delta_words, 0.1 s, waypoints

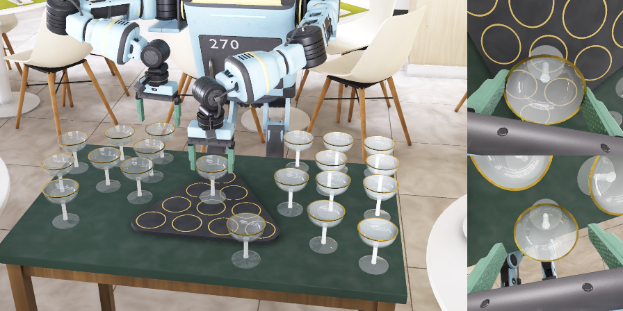R -229 822 1753, -1 100 -1, -96 0 29, 106. L -62 825 1468, 1 100 1, -98 1 19, 89. Base. Camera 960, 0 48 88, 100 1 0

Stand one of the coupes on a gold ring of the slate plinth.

R right 0 L left 5 near 5 ccw 1 close 4 B500500500
